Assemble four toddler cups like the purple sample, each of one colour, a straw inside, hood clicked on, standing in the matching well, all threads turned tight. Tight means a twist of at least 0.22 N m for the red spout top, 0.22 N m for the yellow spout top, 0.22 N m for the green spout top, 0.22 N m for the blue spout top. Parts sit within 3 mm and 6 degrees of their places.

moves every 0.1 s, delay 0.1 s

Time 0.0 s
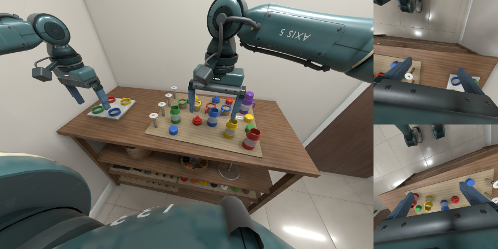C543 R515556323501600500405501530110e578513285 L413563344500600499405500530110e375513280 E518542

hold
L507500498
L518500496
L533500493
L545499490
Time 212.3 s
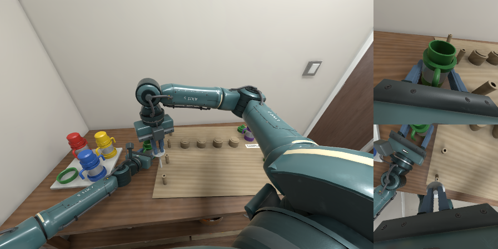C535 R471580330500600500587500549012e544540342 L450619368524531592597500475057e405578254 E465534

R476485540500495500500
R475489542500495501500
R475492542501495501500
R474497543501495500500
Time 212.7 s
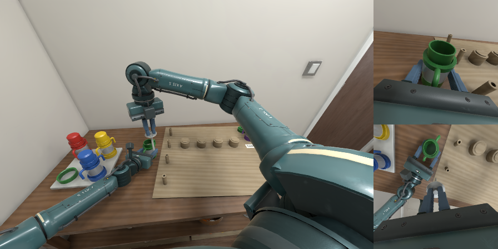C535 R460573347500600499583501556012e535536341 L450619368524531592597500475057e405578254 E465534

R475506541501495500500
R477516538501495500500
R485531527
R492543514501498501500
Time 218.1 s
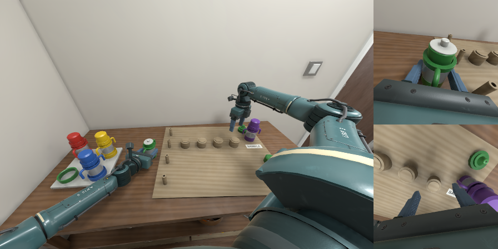C535 R565599390500600500578500562078e593544321 L450619368525531592596500474057e405578254 E465534

L501500502 B496492509
L500500503500502500500 B496490510
L501500503500503500500 B495489512
L500500502500503500500 B494488513
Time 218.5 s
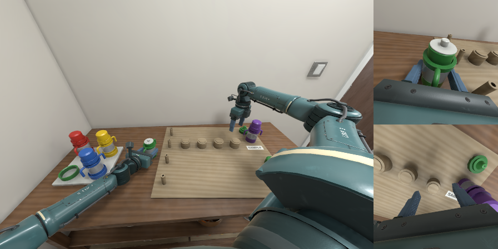C535 R565599390500600500578500562078e593544320 L450619369528531591596500471057e405578255 E465534

R500500500 L500500502500503500500 B494487514
L501500503500503500500 B493486514
L501500504500503500500 B493486515
L501500503500503500500 B493486515
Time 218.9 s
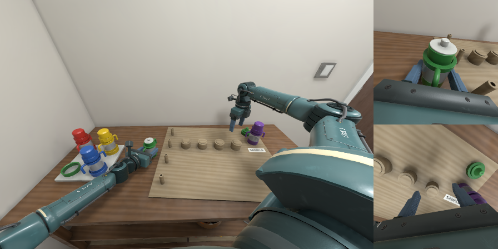C535 R565599390500600500578500562078e593544320 L450619370532531590594500466057e406577255 E465534

L501500503500503500500 B494486515
L500500503500503500500 B494486515
L500500503500503500500 B494487514
L500500502 B494488513
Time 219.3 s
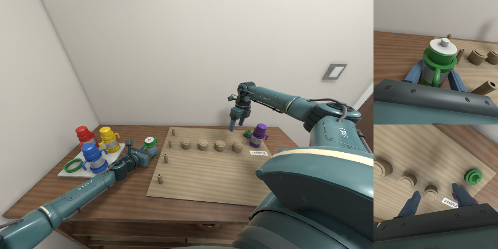C535 R565600390500600500578500562078e593544320 L451619371536531588592500462057e407577257 E465534

L501500502500502500500 B495489511
L501500502500502500500 B495490510
L501500502500502500500 B496492509
B497494507
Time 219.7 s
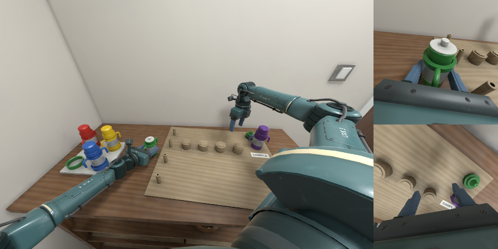C535 R565600390500600500578500562078e593544320 L451619372539531587591500459057e408577257 E465534

L500500501500501500500 B498496504
B499498502
hold
hold
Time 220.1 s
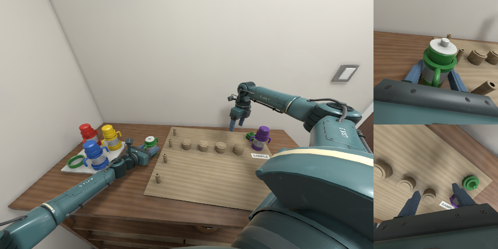C535 R565600390500600500578500562078e593544321 L451619373540531586591500458057e409576258 E465534

hold
hold
R505495501
R512492504 L500500500
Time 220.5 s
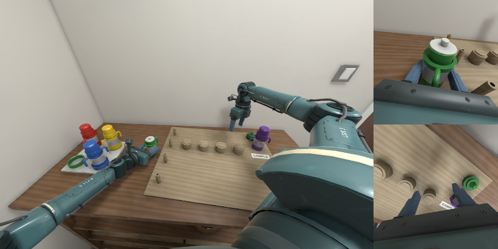C535 R565599390500600500578500562078e593544321 L451619373540531586591500458057e410576258 E465534

R527498508
R539508512
R545515513
R545518513
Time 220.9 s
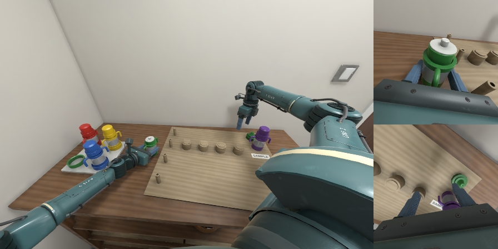C535 R578600394500600500578500562078e593544321 L451619373540531586591500458057e410576258 E465534

R541519512
R536519511
R525517508
R513512505
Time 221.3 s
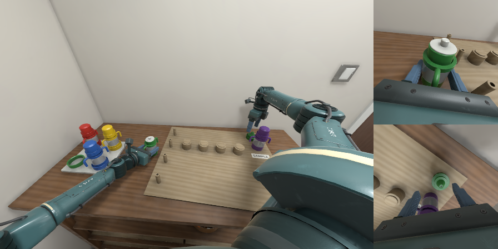C535 R595608399500600500578500562078e589546324 L451619373540531586591500458057e410576258 E465534

R505506502
hold
R501500500
hold
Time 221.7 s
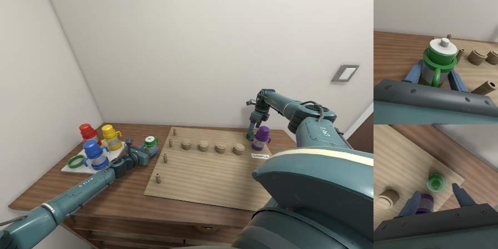C535 R597610400500600500578500562078e586548326 L451619373540531586591500458057e410576258 E465534

hold
R499505500
R500512500
R500518500
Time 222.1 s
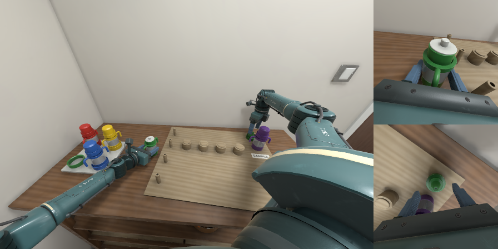C535 R597612400500600500578500562078e586548326 L451619373540531586591500458057e410576258 E465534

R499521500
R499522501
R500521500
R500517500
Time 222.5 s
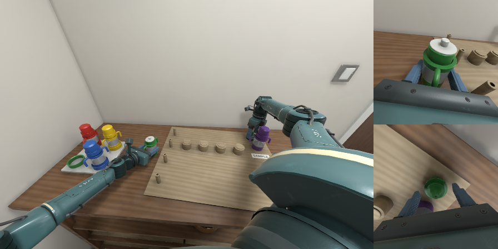C535 R597621400500600500578500562078e584551327 L451619373540531586591500458057e410576258 E465534

R500511500
R500505501
hold
hold
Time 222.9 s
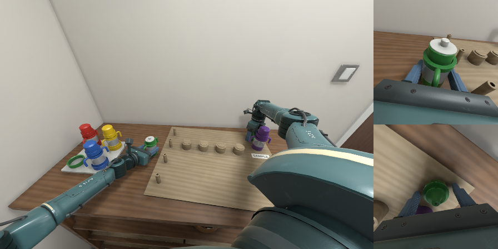C535 R597625400500600500578500562078e581554329 L451619373540531586591500458057e410576258 E465534

hold
R500500499500499500460
R500500499500499500460
R500500500500500500460
R500500500500501500460
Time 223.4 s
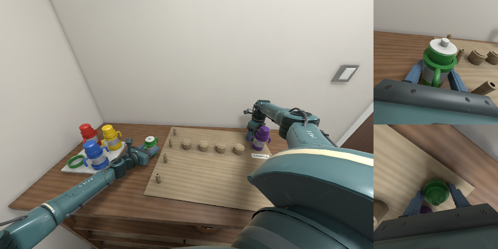C535 R597625400500600500578500563059e582554328 L451619373540531586591500458057e410576258 E465534

R500500500500500500490
R500500500500500500490
R500495500500500500490
R499486500
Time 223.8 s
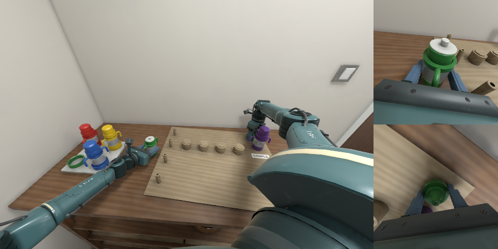C535 R597625400500600500578500563057e582554328 L451619373540531586591500458057e410576258 E465534

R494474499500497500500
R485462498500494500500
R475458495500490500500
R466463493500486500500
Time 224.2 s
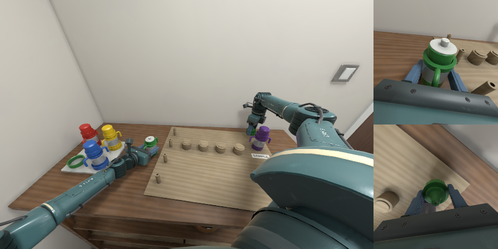C535 R593612399500600500574499568057e587549326 L451619373540531586591500458057e410576258 E465534

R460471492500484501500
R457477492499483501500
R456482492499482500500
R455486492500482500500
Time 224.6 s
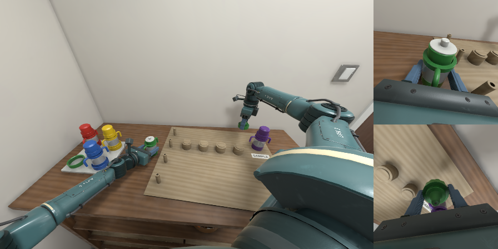C535 R575600396500600500555500584058e591545322 L451619373540531586591500458057e410576258 E465534

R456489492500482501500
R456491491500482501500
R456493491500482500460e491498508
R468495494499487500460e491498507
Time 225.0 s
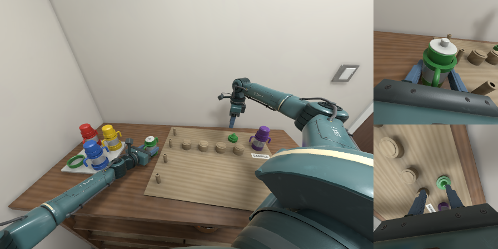C535 R556595392500600501530499595047e589544324 L451619373540531586591500458057e410576258 E465534

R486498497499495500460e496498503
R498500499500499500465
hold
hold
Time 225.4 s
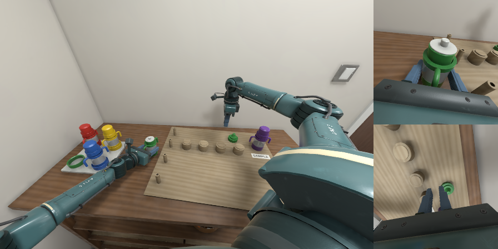C535 R550594391500600500522500598012e587544326 L451619373540531586591500458057e410576258 E465534

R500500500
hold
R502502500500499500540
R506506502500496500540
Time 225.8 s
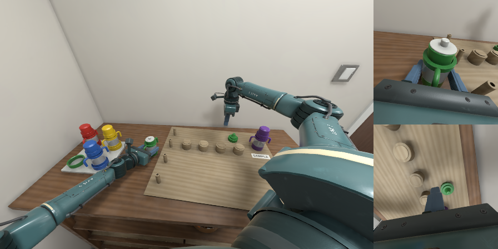C535 R550594391500600500522500598000e587544326 L451619373540531586591500458057e410576258 E465534

R512511504500493500540
R518516505500489500540
R522519506500487500540
R523520507500486500540
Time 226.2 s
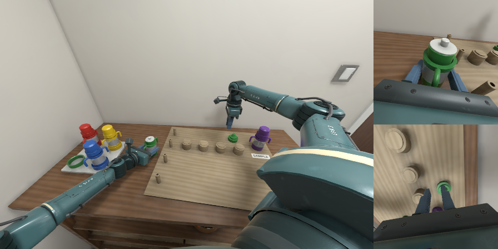C535 R556600392500600500509500600030e588544325 L451619373540531586591500458057e410576258 E465534

R522520507500487500540
R521519506500488500535
R517515505500490500500
R512510503500493500500
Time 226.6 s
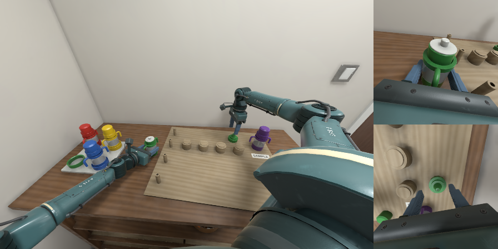C535 R565608395500600500490500599066e589546325 L451619373540531586591500458057e410576258 E465534

R506505502501496500500
hold
hold
hold
R500506500
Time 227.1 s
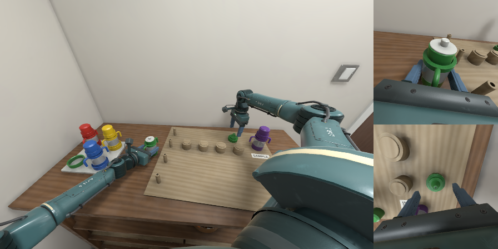C535 R568610396500600500485500599078e589547324 L451619373540531586591500458057e410576258 E465534

R500513500
R500518500499500500500
R499521500
R499523500
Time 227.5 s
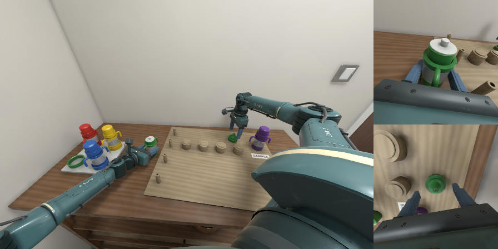C535 R568615396500600500485500599078e588548325 L451619373540531586591500458057e410576258 E465534

R499522500
R500517500
R500511499
R500505500
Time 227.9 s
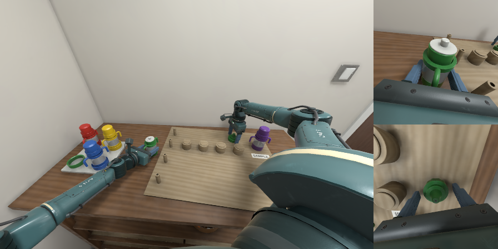C535 R568624396500600499485501599078e586551326 L451619373540531586591500458057e410576258 E465534

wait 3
R500500500500500500460
R500500500500500500460
R500500500500500500460
hold
hold
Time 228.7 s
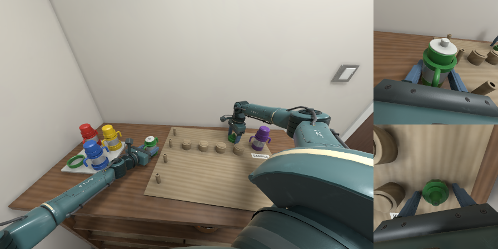C535 R567625396500600500485500599078e586551326 L451619373540531586591500458057e410576258 E465534

hold
R500500500500500500460
R500500500500500500460
R500500500500500500490
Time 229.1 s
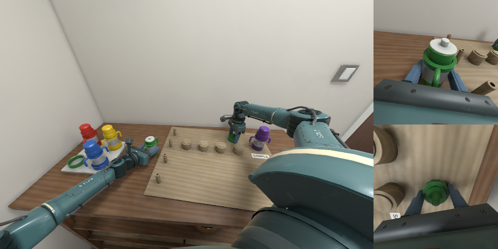C535 R567625396500600500485500599057e586551326 L451619373540531586591500458057e410576258 E465534

R500500500500500500490
R499495500500499500490
R497487499
R488478497500497500500
R474471495500492500500
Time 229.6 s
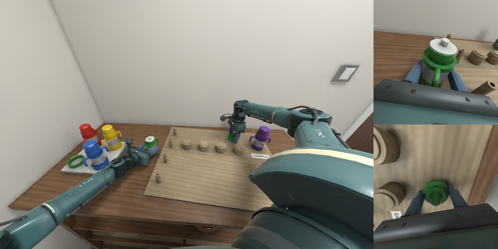C535 R567623396500600500484500599057e586550326 L451619373540531586591500458057e410576258 E465534

R462471492500488500500
R455475491500487500500
R452480490500486500500
R451483490500486500500
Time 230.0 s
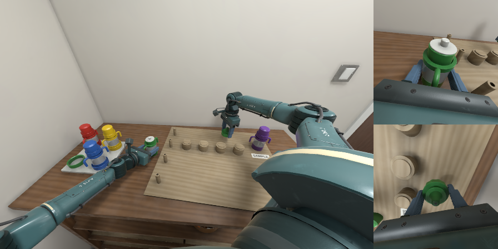C535 R552611393500600500469500595057e586548326 L451619373540531586591500458057e410576258 E465534

R450485489500485500500e483496512
R449486489500485500500
R449487490500485500500
R450489489499485500500
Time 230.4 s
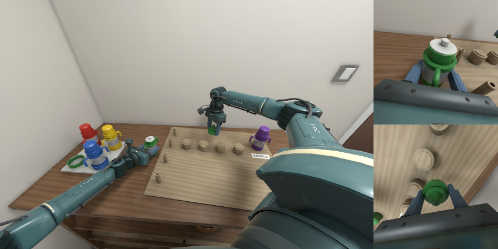C535 R530604388500600500449500586057e579547331 L451619373540531586591500458057e410576258 E465534

R450489489500485501500
R449490490500485501500
R449491490500485500500
R449491489500485500500
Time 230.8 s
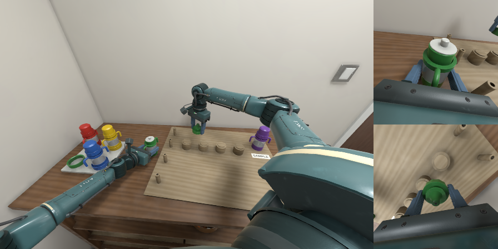C535 R508599384500600500430500572057e567547337 L451619373540531586591500458057e409576258 E465534

R450491489500485500500
R450492489500485500500
R449493489500485501500
R448494489500485501500
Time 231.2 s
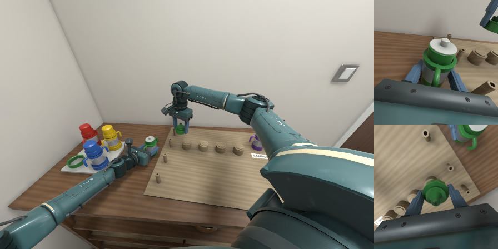C535 R486596379500600500416500554057e550546341 L451619373540531586591500458057e410576258 E465534

R448496489500485500500
R449498489500485500500
R452502489501486500500
R456509490501487500500
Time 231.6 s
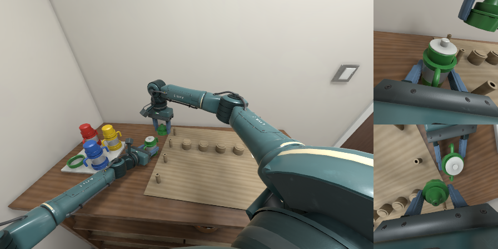C535 R464594374500600499406500534057e530545341 L451619373540531586591500458057e410576258 E465534

R467513493500490501500
R483515497500495501500
R495511499
R499505500
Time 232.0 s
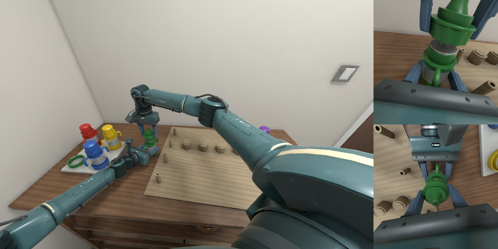C535 R450599371500600500402500520057e517546338 L451619373540531586591500458057e410576258 E465534

R500501500500500500500
hold
hold
R500501500
R500502500
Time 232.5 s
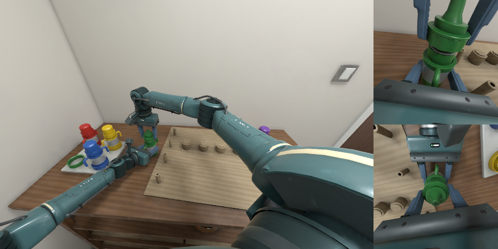C535 R449600371500600500402500519057e516547338 L451619373540531586591500458057e410576258 E465534

R501504499
R501505499
R500505500
R500505500
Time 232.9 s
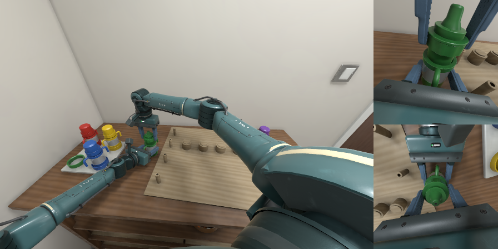C535 R449602371500600500402500519057e517548338 L451619373540531586591500458057e410576258 E465534

R500505500
R500505500
R500505500
R500505500
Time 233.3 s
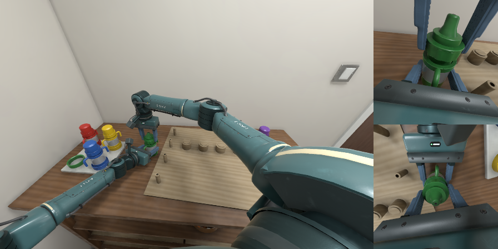C535 R449604371500600500402500519057e517549338 L451619373540531586591500458057e410576258 E465534

R500504500
hold
hold
R501503500500523499500
R501503500500546499500
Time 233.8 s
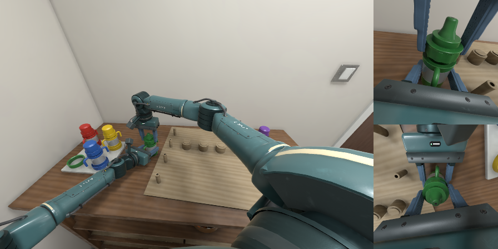C535 R449605371500600500402500519057e516549338 L451619373540531586591500458057e410576258 E465534

R501503500499554500500
R501503500499555500500
R501503500499556499500
R501503500499556499500
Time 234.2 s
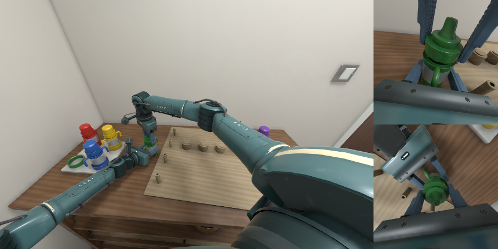C535 R449605371499600500440500580057e516550338 L451619373540531586591500458057e409576258 E465534

R501503500499555499500
R501503500499556500500
R501503499499556500500
R501503499499555500500
